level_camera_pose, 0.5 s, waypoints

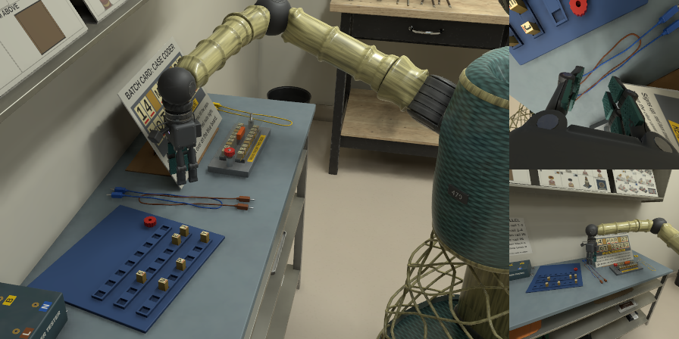R -171 841 1355, 1 100 0, -43 0 90, 45. Base. Camera 939, 0 52 85, 100 -1 0
R457710589501600500457500590045 B500500500

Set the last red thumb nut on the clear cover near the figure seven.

R446713573501600500414500552045
